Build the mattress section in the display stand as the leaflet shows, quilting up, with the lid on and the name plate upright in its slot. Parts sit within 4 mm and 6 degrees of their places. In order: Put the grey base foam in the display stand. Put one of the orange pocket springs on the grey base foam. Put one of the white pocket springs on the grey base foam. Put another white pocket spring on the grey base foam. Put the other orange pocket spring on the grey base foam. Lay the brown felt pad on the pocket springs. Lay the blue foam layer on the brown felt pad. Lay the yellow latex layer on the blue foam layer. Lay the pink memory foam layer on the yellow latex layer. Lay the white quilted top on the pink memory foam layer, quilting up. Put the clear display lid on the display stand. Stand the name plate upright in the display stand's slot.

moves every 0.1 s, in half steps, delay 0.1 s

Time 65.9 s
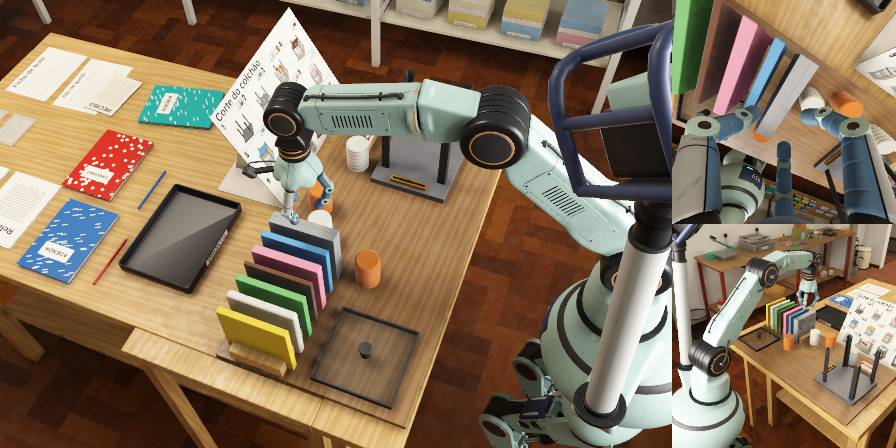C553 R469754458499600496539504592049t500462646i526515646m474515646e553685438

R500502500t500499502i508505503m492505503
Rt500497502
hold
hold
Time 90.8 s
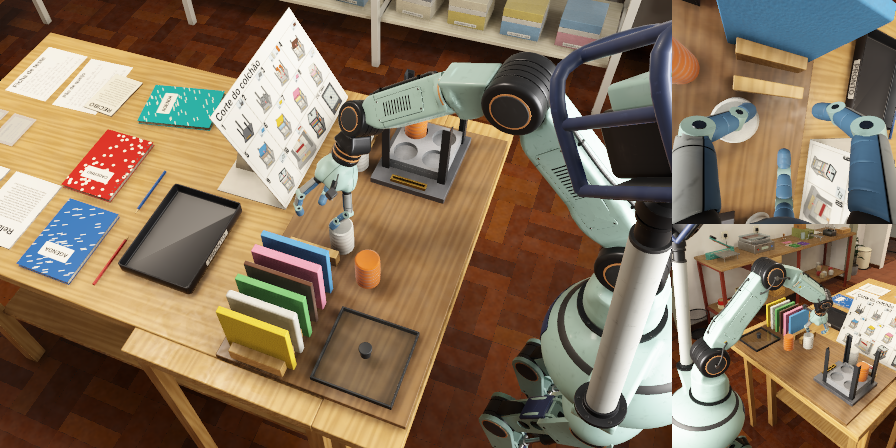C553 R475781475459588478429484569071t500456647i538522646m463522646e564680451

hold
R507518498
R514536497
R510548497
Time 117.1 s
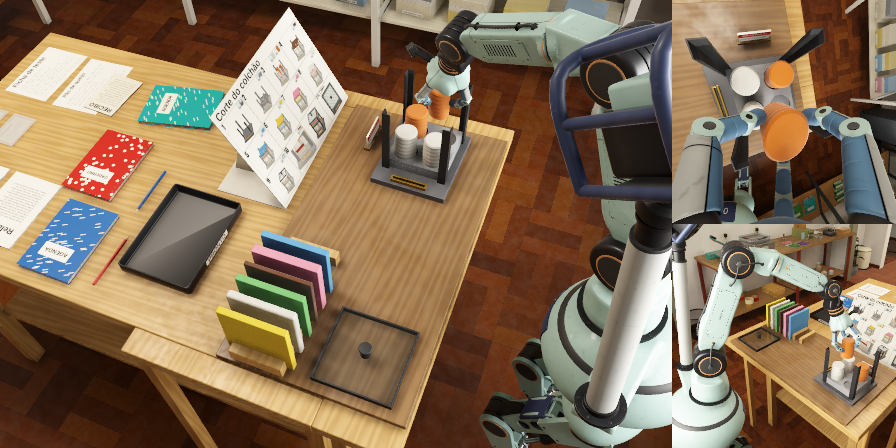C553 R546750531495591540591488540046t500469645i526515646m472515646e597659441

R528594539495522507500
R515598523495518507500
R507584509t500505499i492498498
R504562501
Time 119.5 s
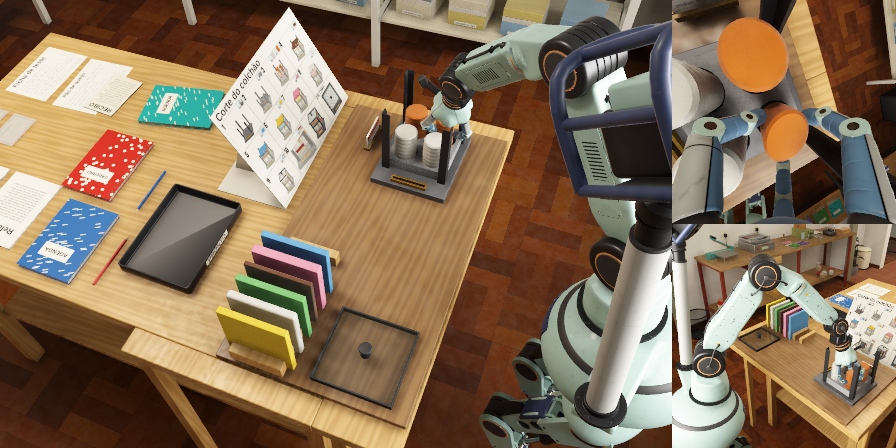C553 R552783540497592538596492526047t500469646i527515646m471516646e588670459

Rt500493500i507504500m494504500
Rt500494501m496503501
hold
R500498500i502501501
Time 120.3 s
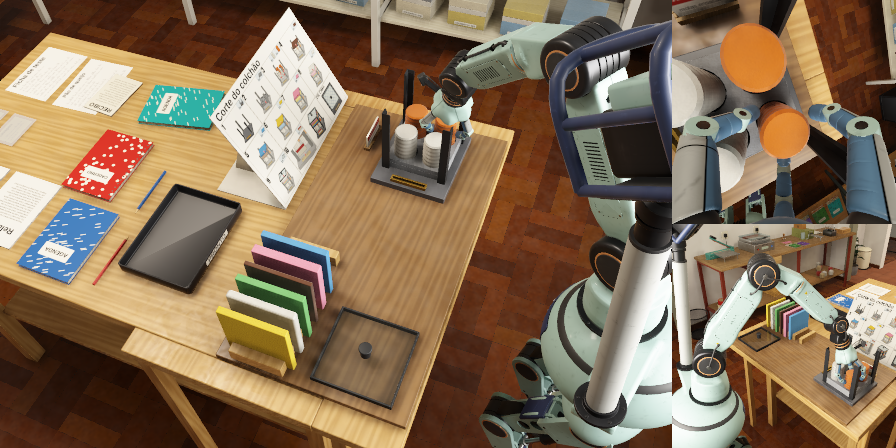C553 R552781540497592538596492526064t500461647i535520647m465520647e589669458

R500464500
hold
hold
R500500500
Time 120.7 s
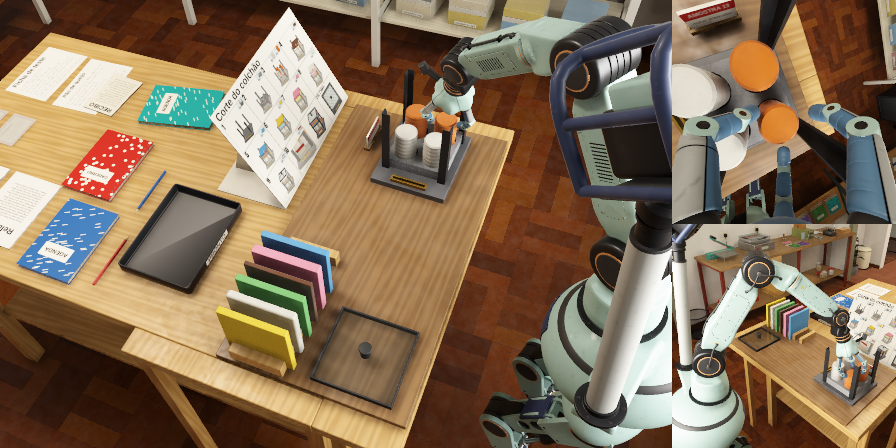C553 R552773540497592538596492526064t500461647i534520647m465520647e591666455

R498496499t500506500i494497500m506497500
R484478492504496506500t500512500i489494500m511494500
R465458484508490512500t500512500i489494500m511494500
R450438474510484517500t500512500i489493500m511494500
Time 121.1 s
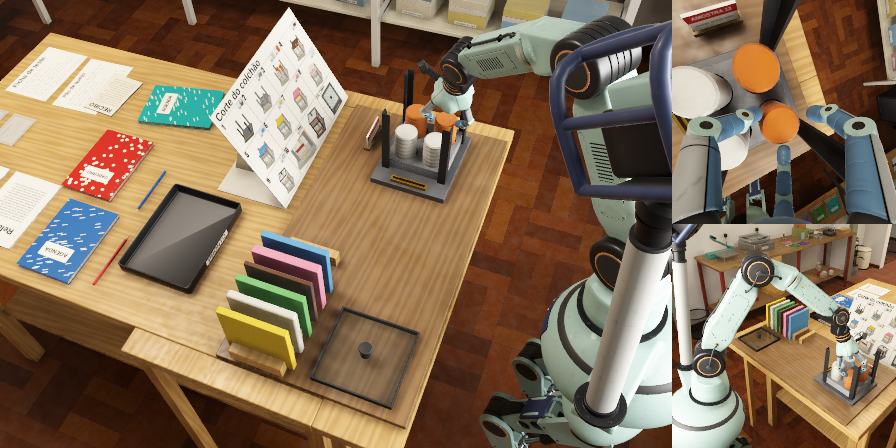C553 R550772539496592539596493527054t500466647i530518647m469518647e591666453

R442430467513480522500t500503499i496497499m504498499
R436428460514478525500t500512495i485491493m515491493
R434434455515478523500t500502500i497498499m503498499
R432444448516478524500t500512496i485492493m514492493
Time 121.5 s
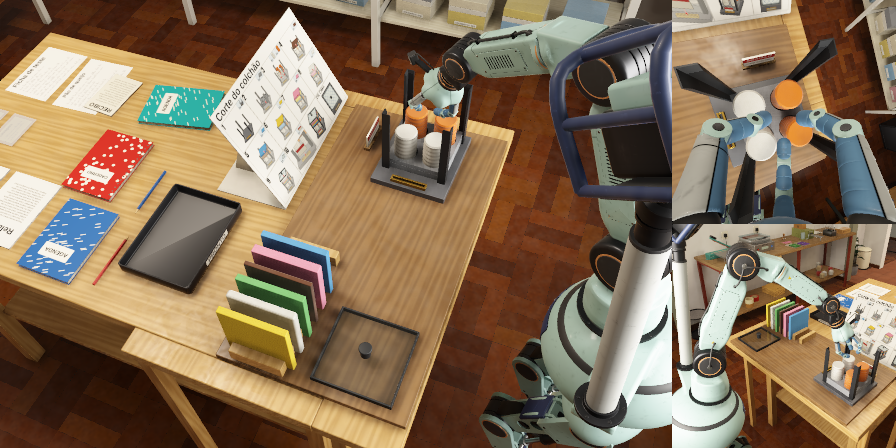C553 R538757532476586546592504540030t500476645i520511646m480512645e596660443

R434460438516478524500t500498502i502502503m498501503
R434480427516478524500t500504498i494497498m506497498
R437498419516478524500t500512495i486491492m515492492
R440516412515480521500t500501500i498499500m502499500
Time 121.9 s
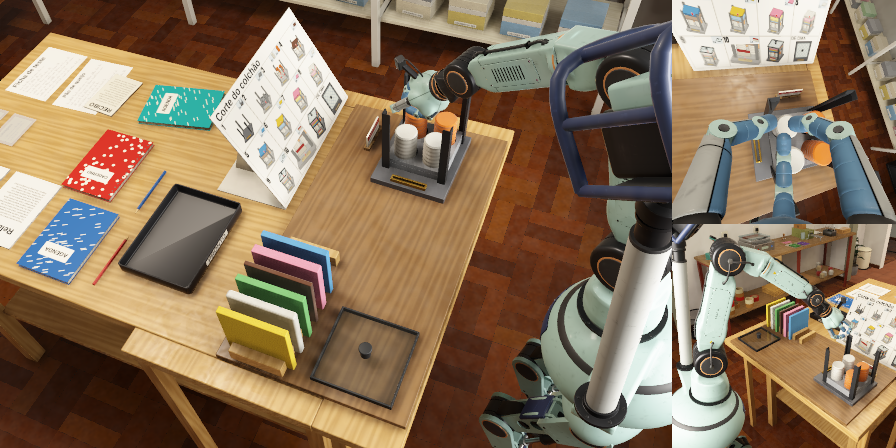C553 R523748519455574550582513555016t500482645i513508644m487508644e601656433

R448528409514482518500t500506498i492495496m507496496
R452536404515484517500t500490505i511507506m489507506
R457538401514486514500t500493504
R463538404514486514500
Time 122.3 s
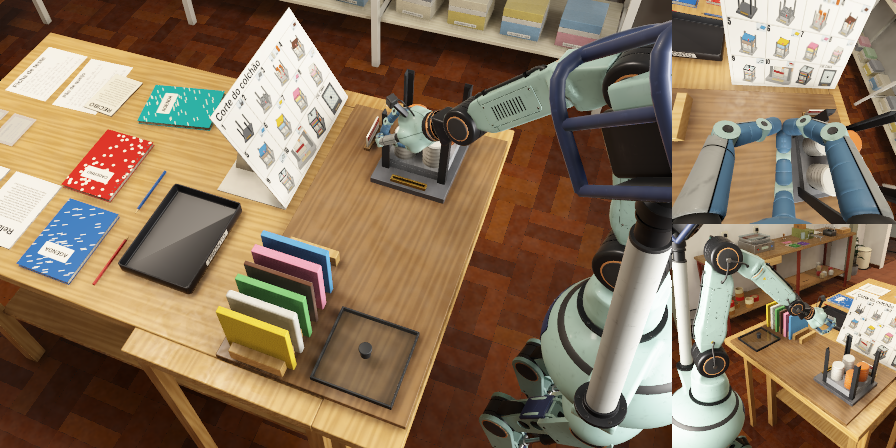C553 R511752500439560551572516567003t500488643i507503642m492504641e601656431

R466538407514488514500
R467538403512488513500
R466536405513488511500
R466534405513488511500
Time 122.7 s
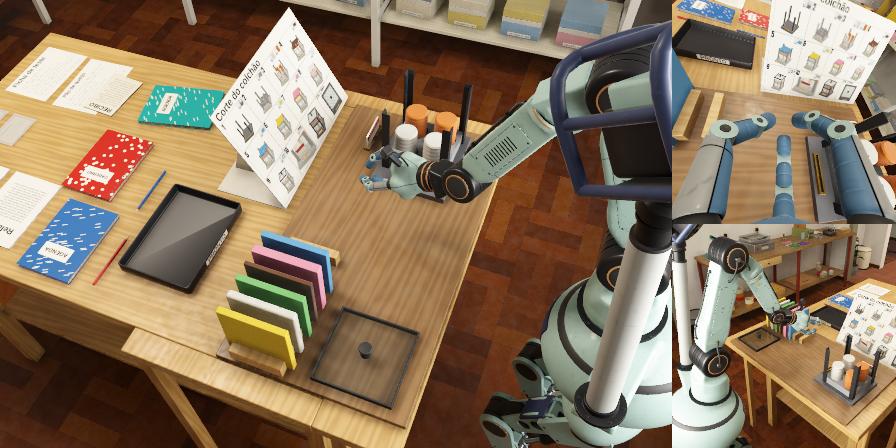C553 R504760479429548551564516575023t500480647i517509646m483510646e593658431

R469534404515488512500
R472532403515488510500
R473532404515488510500
R476530402517488511500
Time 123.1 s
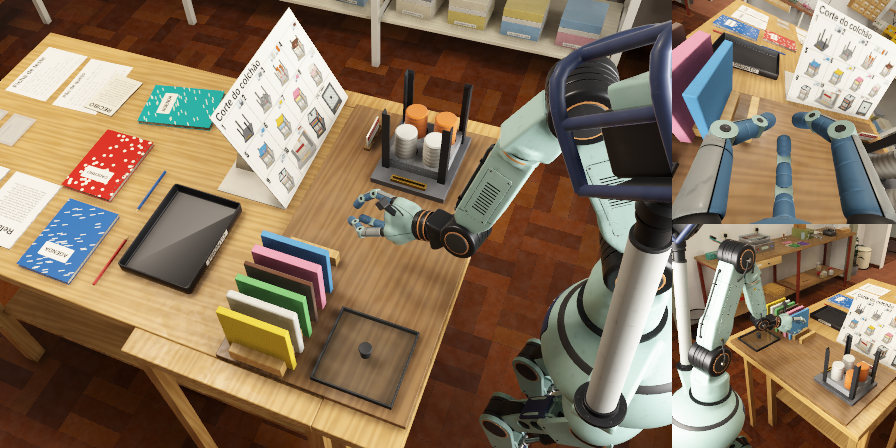C553 R497768458421537549557512581023t500480647i517509646m483510646e578664428

R479530401516486513500
R481530400516484513500
R483530401516484513500
R481534402516482513500
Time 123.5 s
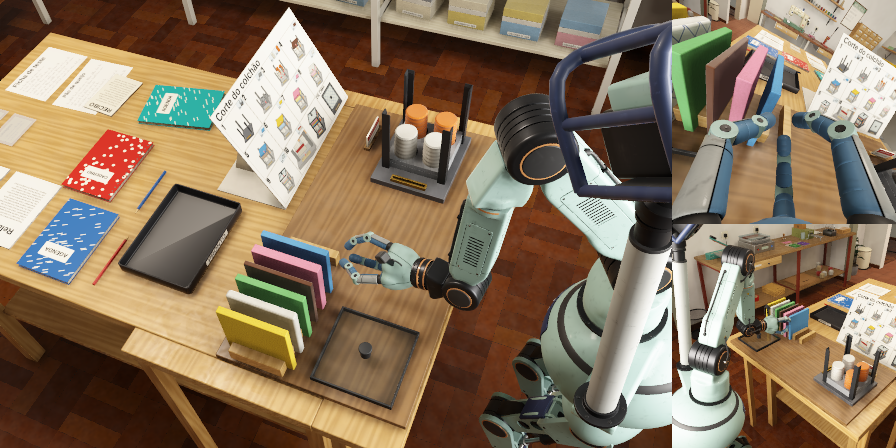C553 R492774436414524545548506588023t500480647i517509646m483510646e561674417

R477536411514482514500
R470534445509488510500
R466526482504494506500
R474516501
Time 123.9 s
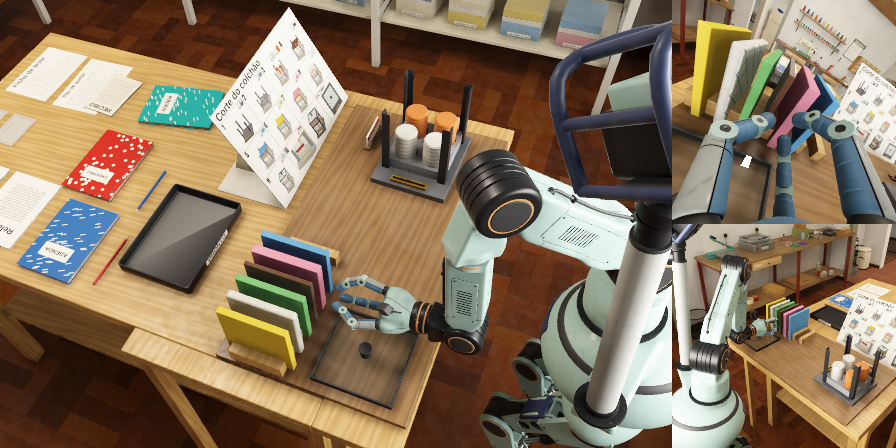C553 R488780418408513537538501593023t500480647i517509646m483510646e548687405

R488508502502498501500
R497502501
hold
hold
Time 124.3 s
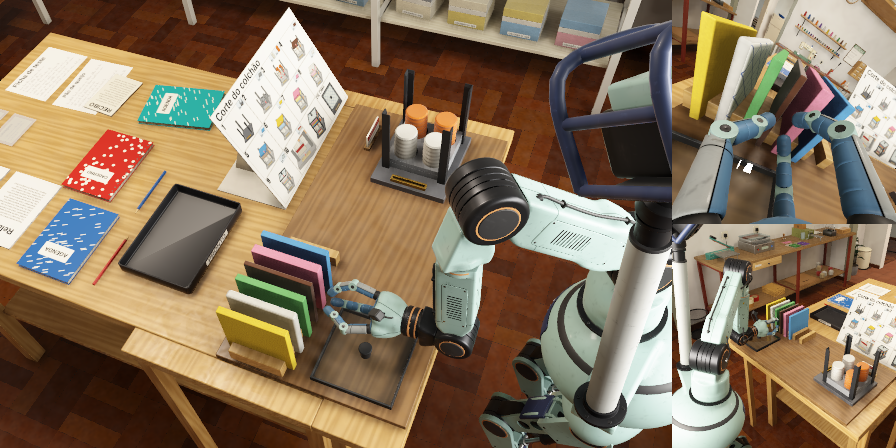C553 R483783418407510536536500593023t500480647i517509646m483510646e546691405

hold
R485508505
R470514510500498500500
R463516513
R466514517
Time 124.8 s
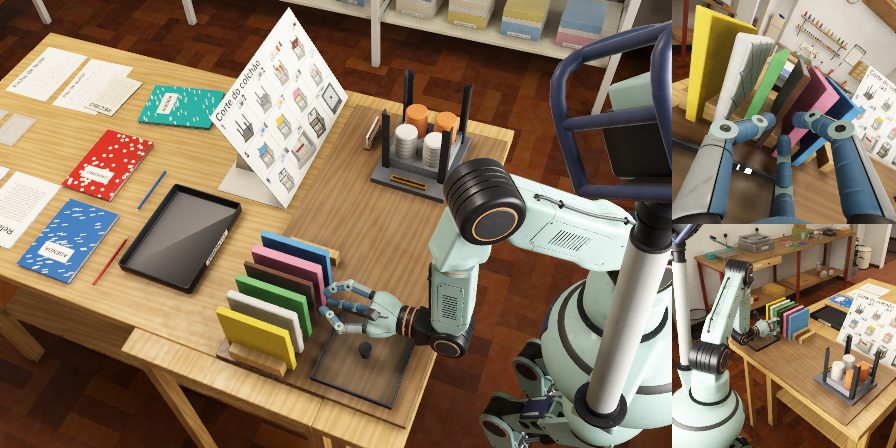C553 R481784419407510536536500593023t500480647i517509646m483510646e544692407

R471514512
R480510507
R490504503
hold
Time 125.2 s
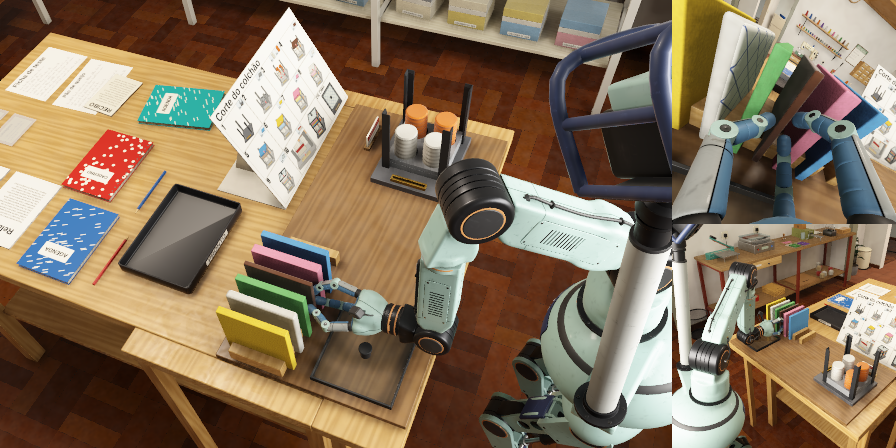C553 R473787422407510535535500594023t500480647i517509646m483510646e542695409

hold
R500500500t500506500i496498500m504498500
hold
Ri496498500
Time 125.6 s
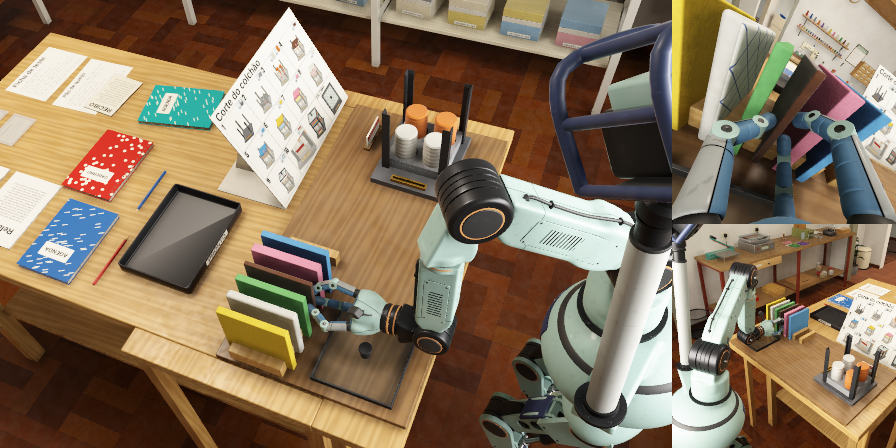C553 R473787422407510535535500594022t500481647i517509647m483510646e542695410

Rt500501500i495497500m504498500
Rm504498500
Ri495497499m504497500
Ri494496499m504497500
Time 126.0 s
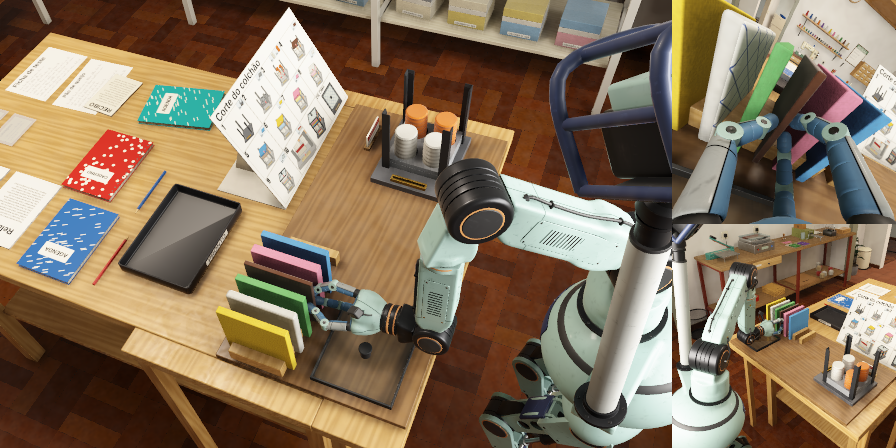C553 R473787422407510535535500594014t500484647i513507648m488508647e542695410

Ri494496499m500499500
Rt500501499
Rt500504499i497498499m503498499
Rt500507497i494496496m507496497
Rt500509496i493495495m509495496
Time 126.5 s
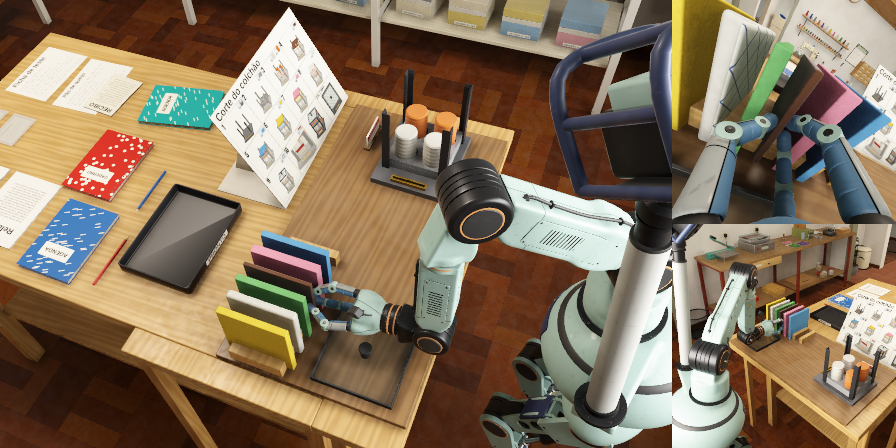C553 R473787422407510535535500594011t500483648i509506648m489506647e542695410

R500484500i492495495
R500456500
R503428497t500507497i494495496
R507408492504498501500m504496497
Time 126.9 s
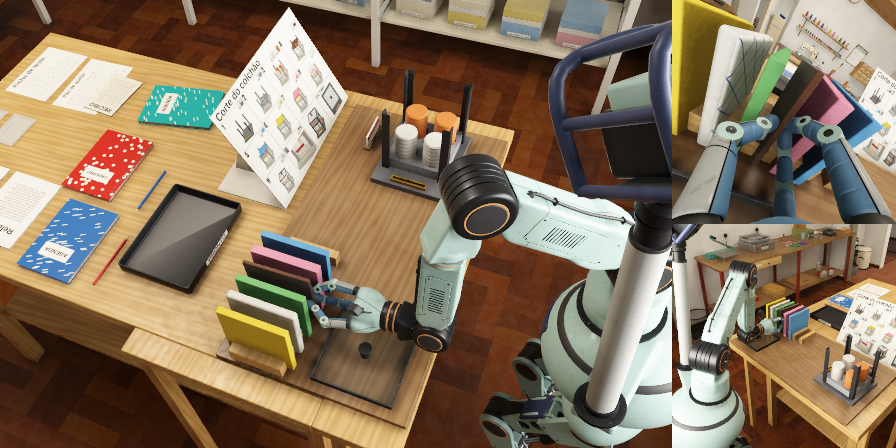C553 R473785422407510535535500594006t500485647i507506646m493505646e545692410

R516400487507498503500
R524398484510500502500
R532400485514498501500
R540400492517498500500
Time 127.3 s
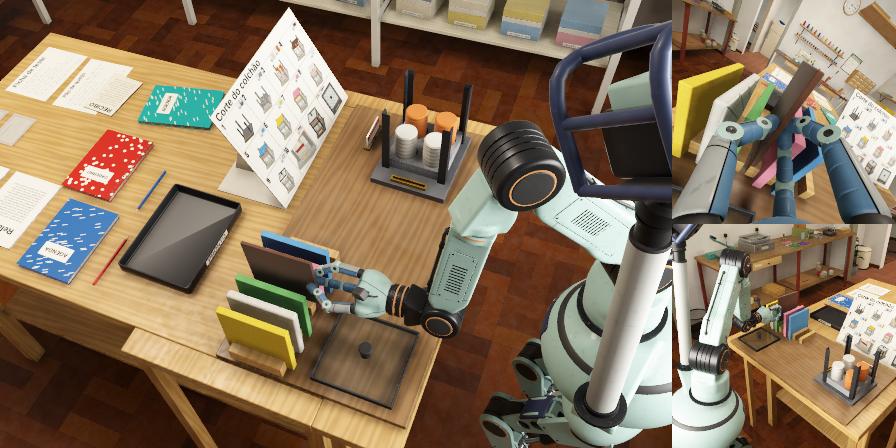C553 R476762419407508535534496594005t500486647i507505646m493505646e559675411

R541406510518498498500
R539410532522496494500i495494497m504495498
R530426559525494491500
R521448583527494487500
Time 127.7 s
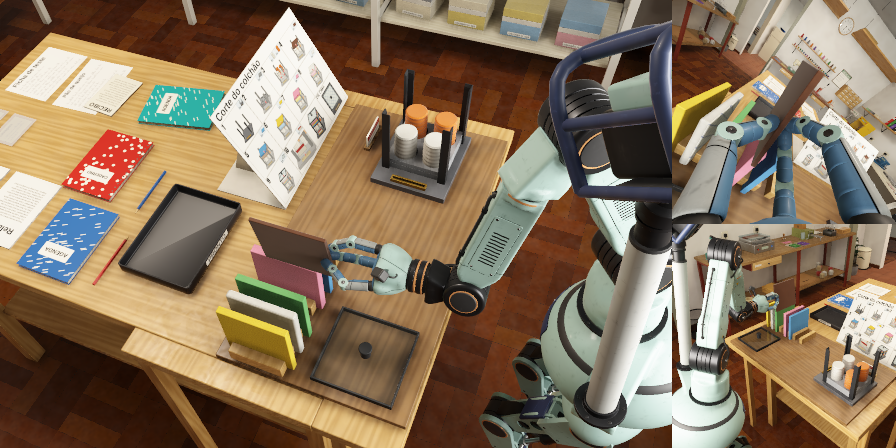C553 R484744420406505534533485593005t500486647i507505646m493505646e580661416

R515466598528496483500
R514478602527496481500
R520484602527496481500
R528488603529498481500
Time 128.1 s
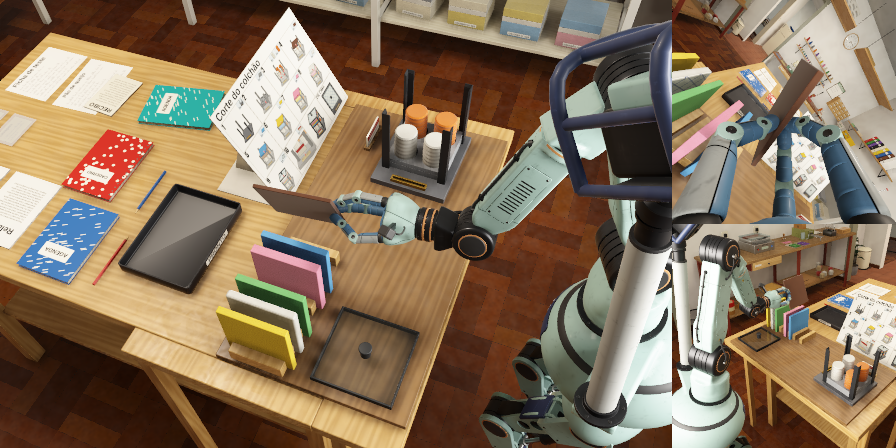C553 R489733441405509531525460588005t500485647i507505647m493505646e597656424

R535492602529498481500
R541492598528498483500
R548494596530500484500
R553498590530500484500
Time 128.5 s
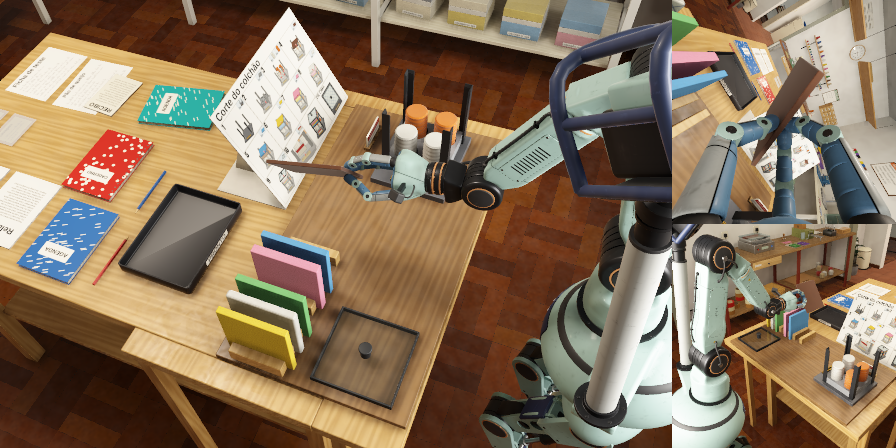C553 R495731460406515531517441579005t500485647i507505647m493505646e606654425

R560498588530500484500
R561500584527502485500
R565504581527502487500
R570506579529502486500
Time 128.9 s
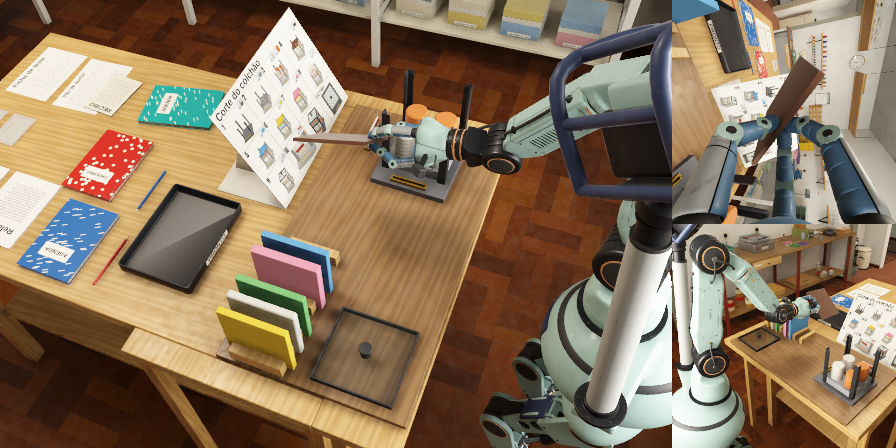C553 R509731482408519535507422562005t500485647i507505647m493505646e610653424

R575506577529502486500
R577506573529500488500
R579508572529500488500
R578510569529500488500
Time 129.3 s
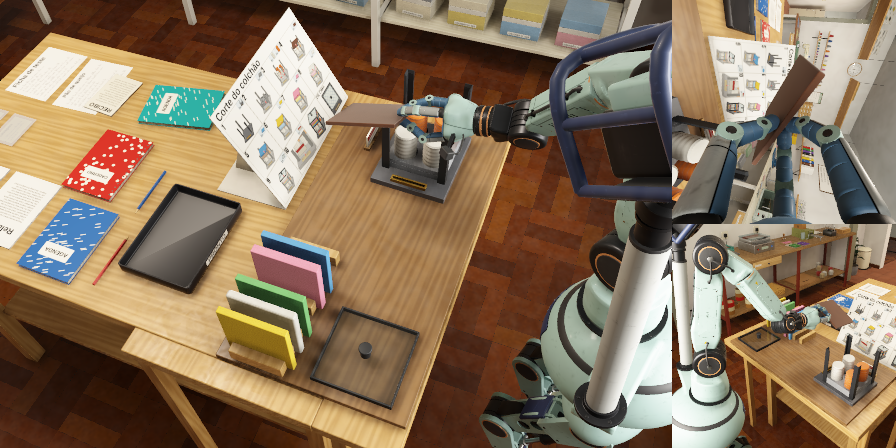C553 R523732497410520539500411546005t500485647i507505647m493505646e609654426

R580508570529502488500
R581508568529502488500i496494496
R580514564526502489500
R579524561526502489500
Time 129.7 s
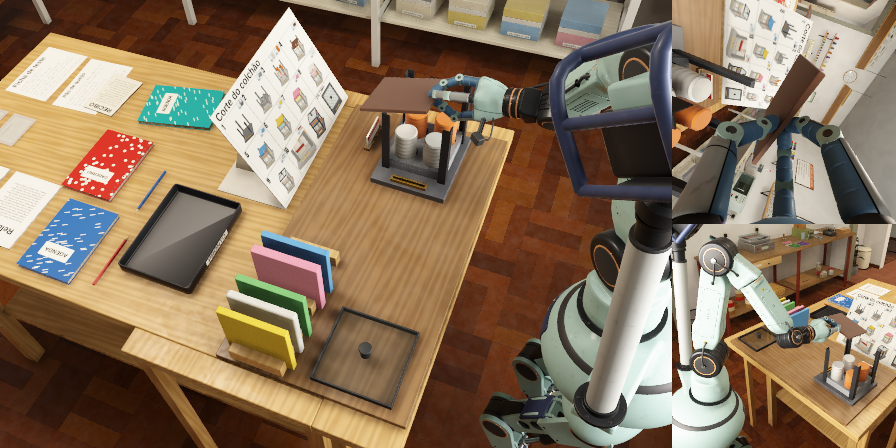C553 R540734513412520543491404526005t500485647i507505647m493505646e608655433

R563536548521502491500
R535544527512502496500
R512538509505502498500
R502522501
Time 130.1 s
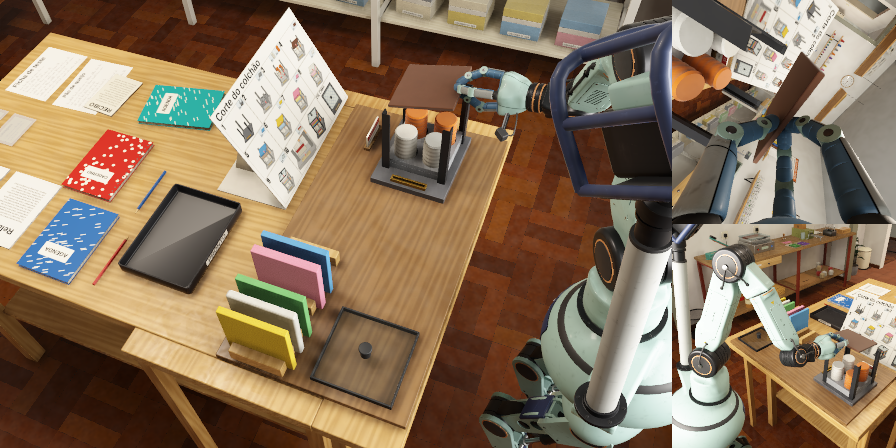C553 R556741525414518547484402509005t500485647i507505646m493505646e609658446

R501508498
hold
hold
hold
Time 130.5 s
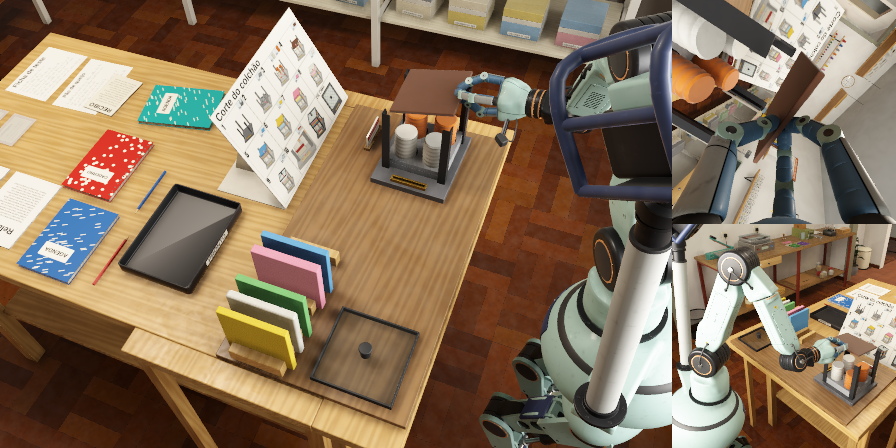C553 R556744525414519548483402508005t500485647i507505646m493505646e608659449

R497504501501502503500
R497508503503504503500
R496510505503504503500
R496510505503504503500
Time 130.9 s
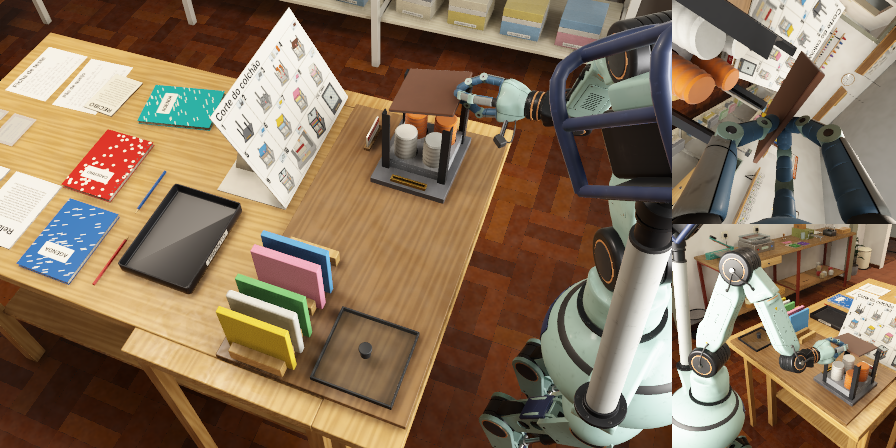C553 R556745525415517549485401507005t500485647i507505646m493505646e608660450

R497518503
R499528502i496495497m503495497
R500536500
R498544499499500502500
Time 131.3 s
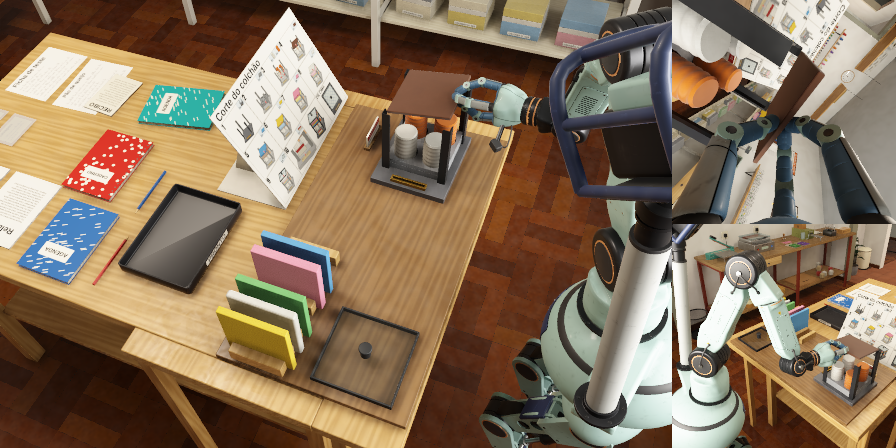C553 R555749526415515551486401506005t500485647i507505646m493505646e607662455

R498564499502500507500i494496496m506496496
R500584500505500510500
R502582501506500513500
R503564499508500514500
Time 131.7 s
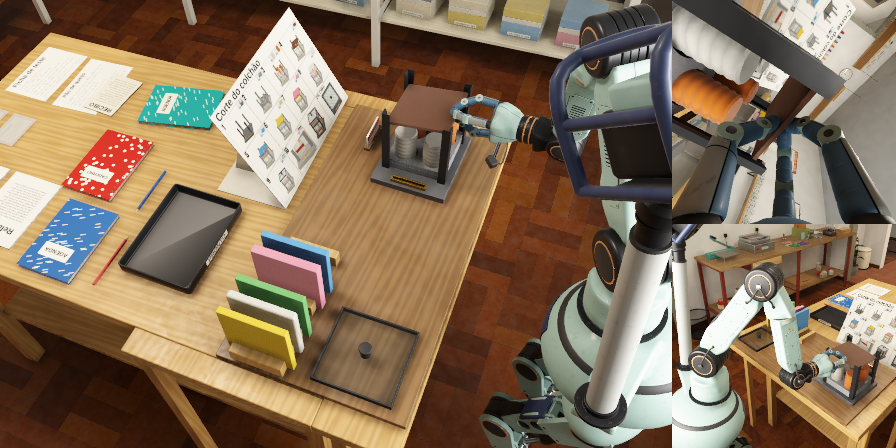C553 R555760526415512551490401505005t500486647i507505646m493505646e604673472

R501546498506500511500
R501532498503500508500
R500516500
R500504500
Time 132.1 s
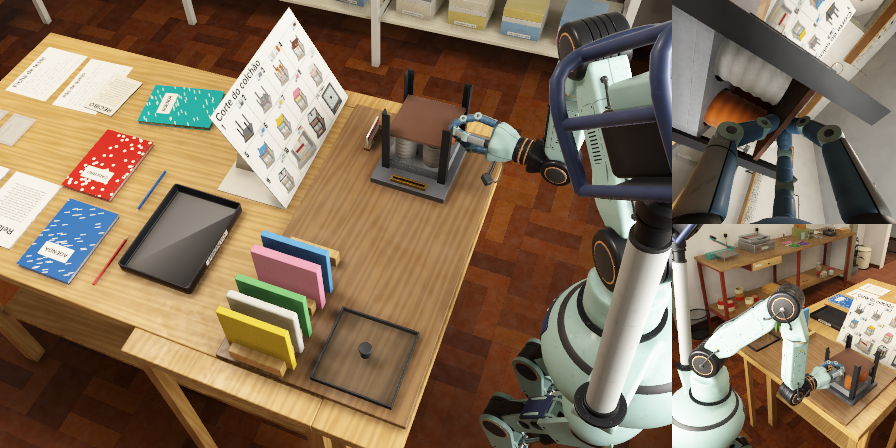C553 R555773526414502551499400501005t500486647i507505646m493505646e603686486

hold
Ri495494497m505496497
Rt500505498i496496498m504497498
Rt500502499i499499499m501499499
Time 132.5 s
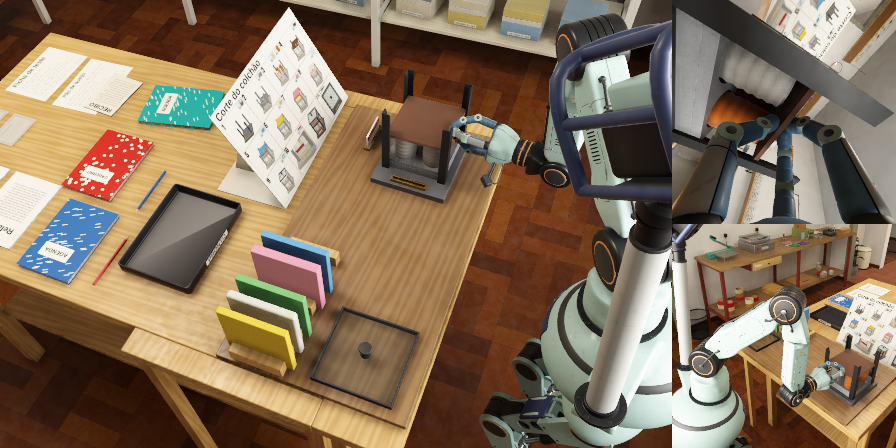C553 R555774526414501551499400501005t500486647i507505646m493505646e602687486

Rt500499500i501501500m499500500
Rt500497500i503502500m497501500
Rt500495500i504502500m496502500
Rt500494500i509504500m491504500
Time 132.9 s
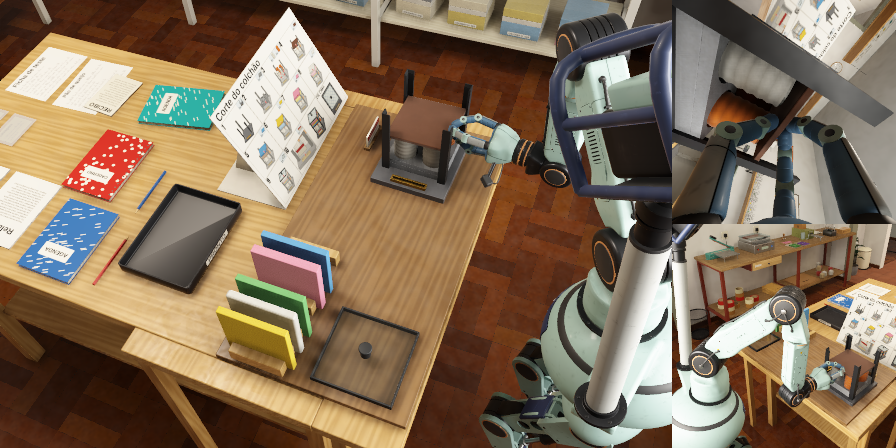C553 R555774526414501551499400501009t500484647i508507646m492506646e602687486

Ri507503500
Rt500498500
hold
R508500497
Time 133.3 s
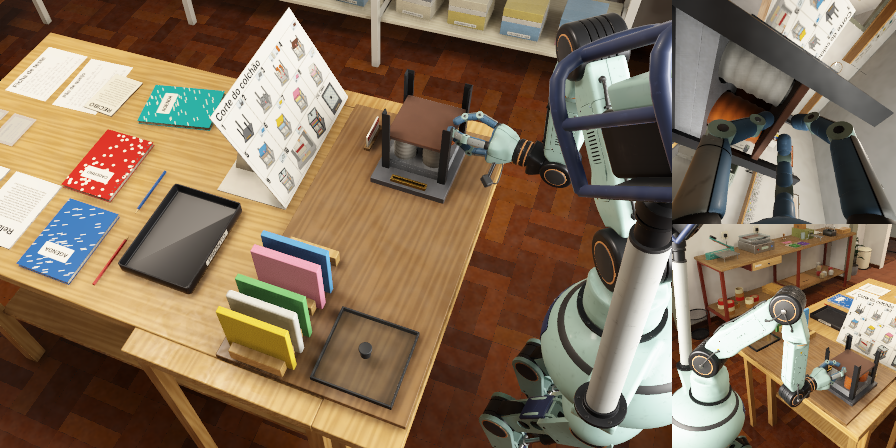C553 R555774526414501551499400501023t500478647i515510646m484510646e602687486

R515500495
R520500493i501500500
R521500491
R527500487
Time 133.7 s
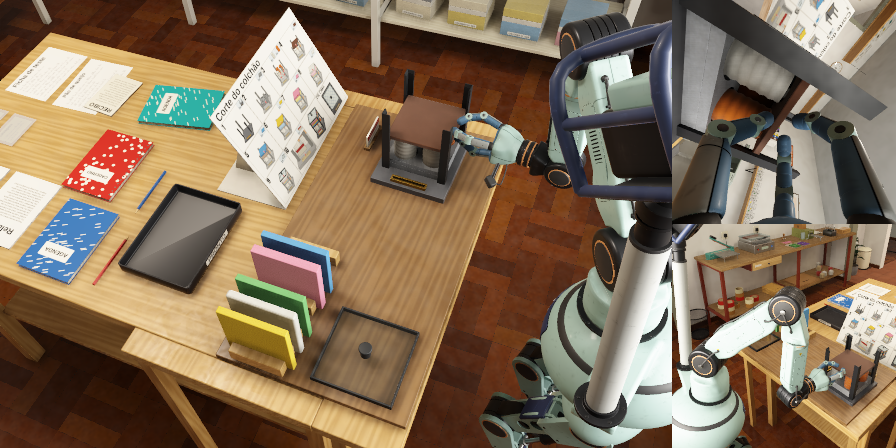C553 R558774525414501551499400501025t500478647i516510646m483510646e605687487

R532500485t500503500
R521500489
R508500497
hold
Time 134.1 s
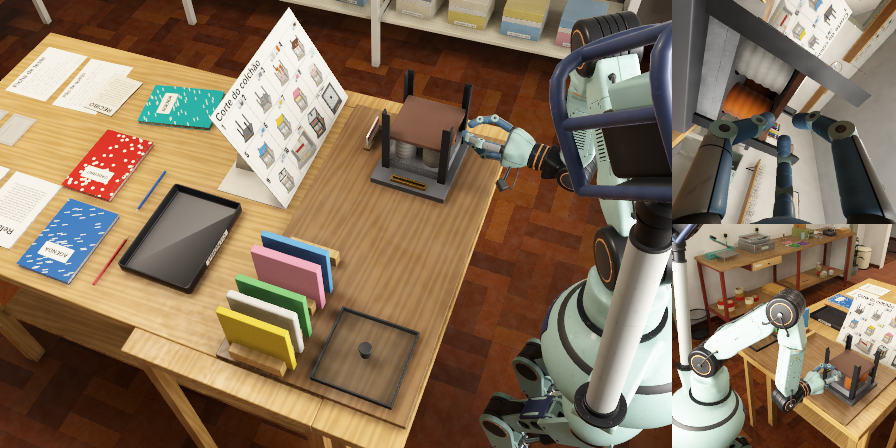C553 R564774522414501551499400501023t500480647i517510646m483510646e609687488

hold
R500474506493502497500t500496500i504502501m497502501
R497446512482504491500
R490426509475508486500i503501500
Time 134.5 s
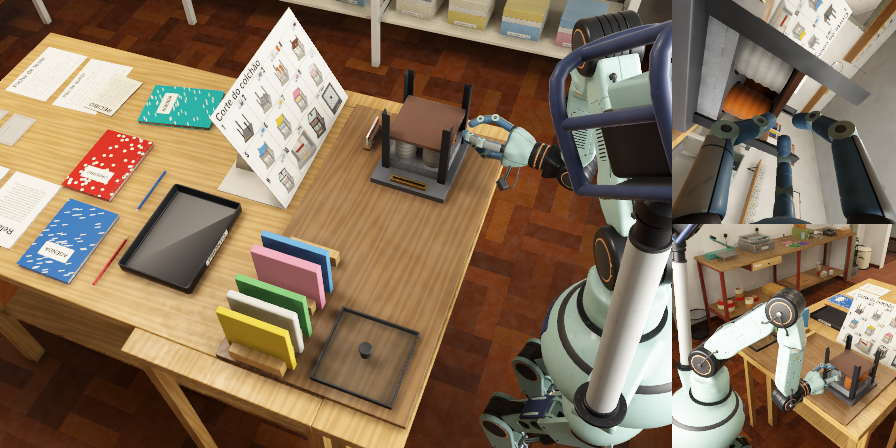C553 R564772523414503552498400503024t500480647i517510646m483510646e609684485

R483418506472510485500
R472414500470514484500m499500500
R466420493470516484500
R458426486471520486500
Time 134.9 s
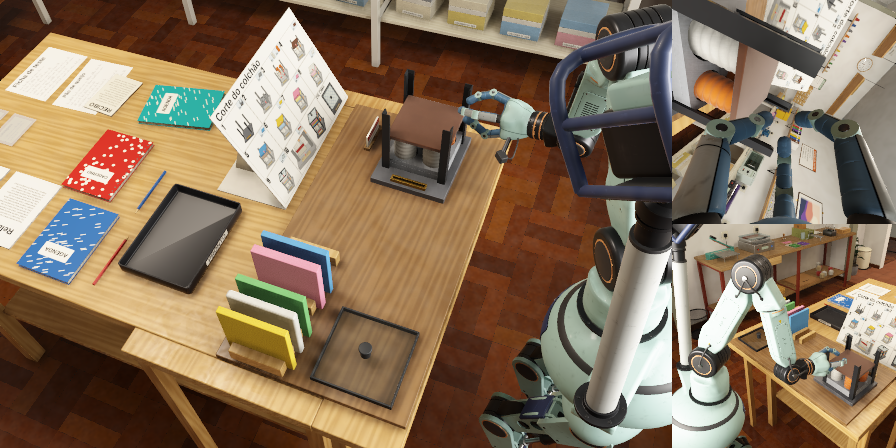C553 R561758524418520554490403521030t500477647i520511646m480512647e607662455

R452434479472522489500
R446448472472522489500
R442460467472522489500
R436474460471520491500
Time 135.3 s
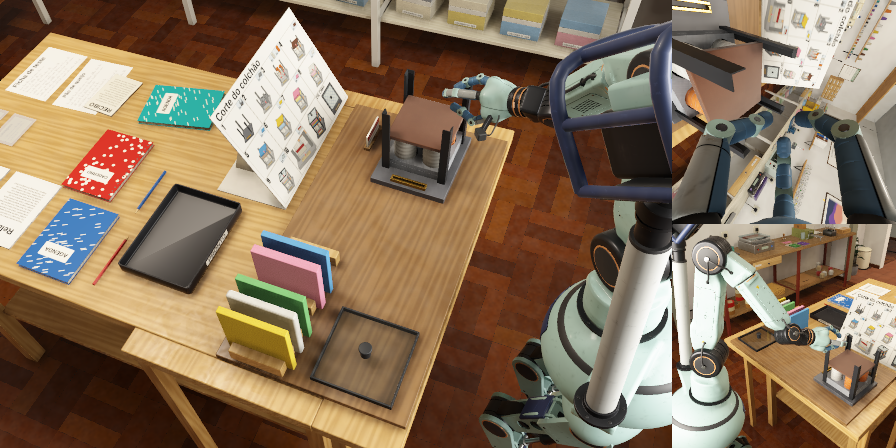C553 R550742520431542559486412545030t500477647i520511646m480512647e610653425

R430484453469522490500
R426494447469522490500
R426500443472520489500
R424506438473518487500
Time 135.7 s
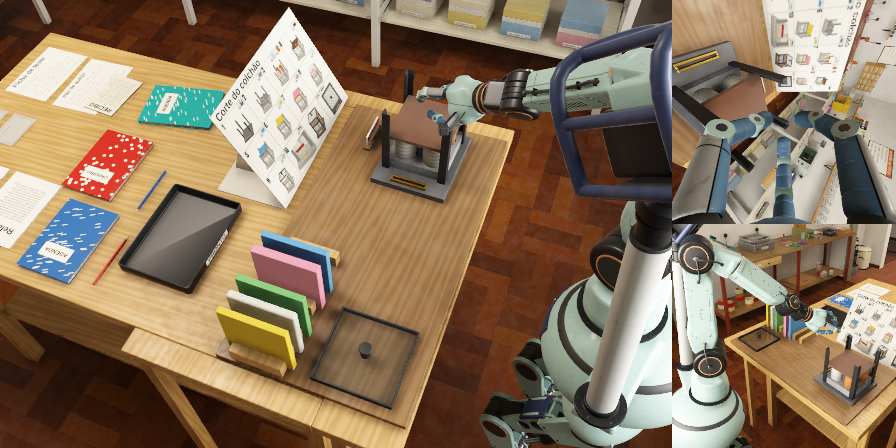C553 R538738511443557559489423563030t500477647i520511646m480512647e616653417

R421508432473520487500
R419508432471522486500
R421508432471520486500
R421508432473520487500
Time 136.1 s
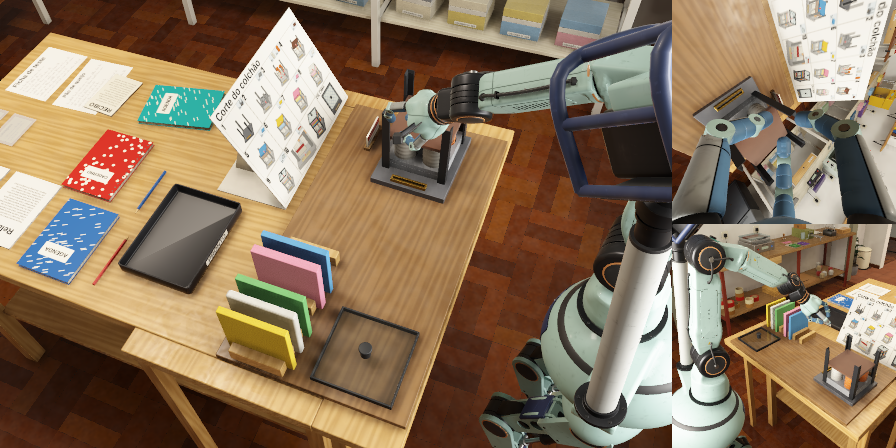C553 R519739496459575552495441581030t500477647i520511646m480512647e611653423

R422508435472522489500
R424508438472522489500
R423508440472520489500
R419508438471522491500
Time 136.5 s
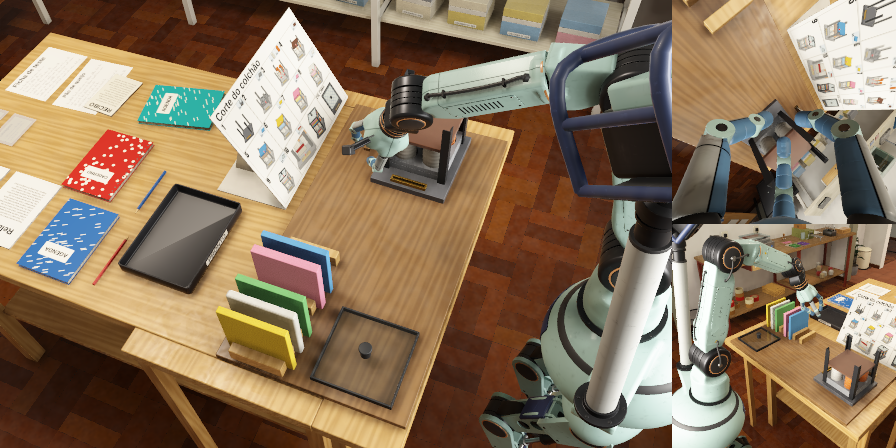C553 R503741481475588541504459591030t500477647i520511646m480512647e596657429

R421510439473522492500
R421510439473522492500
R421508439471522493500
R422510437471522493500
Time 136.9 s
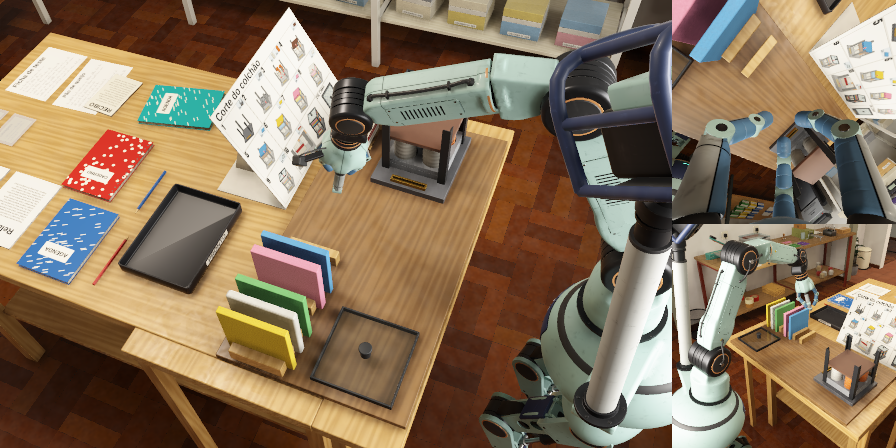C553 R486743467487596525518477596030t500477647i520511646m480512647e577665431

R424514436472522493500
R429522435473520492500
R438532439473518492500
R460544460483512495500
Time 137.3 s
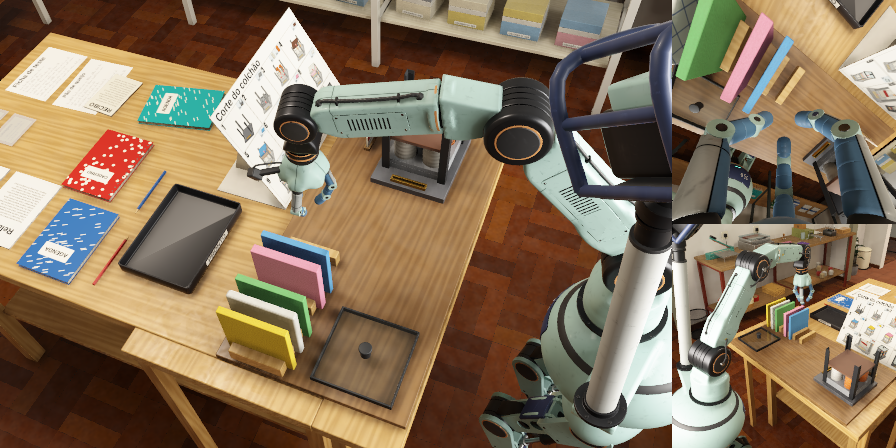C553 R470746452496600506533496594030t500477647i520511646m480512647e557679432

R484546485492506499500
R497528497
R500512500
R500504500
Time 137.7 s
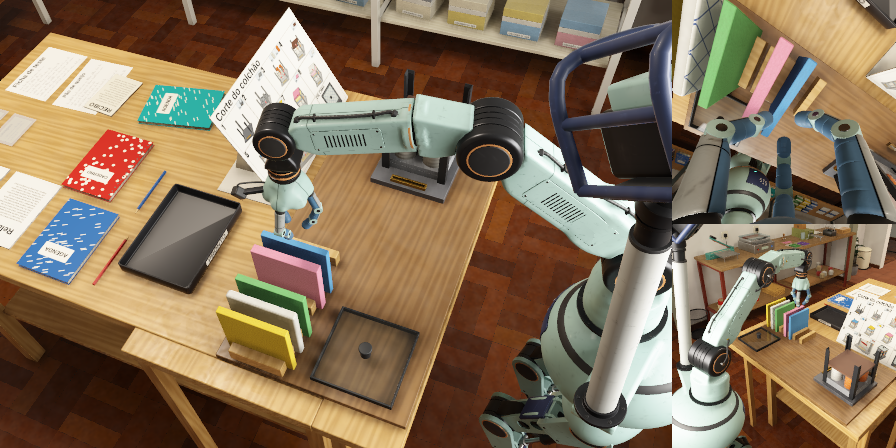C553 R465754447499600497538503592030t500477647i520511646m480512647e551686433

hold
hold
hold
hold
R501522503500502500500
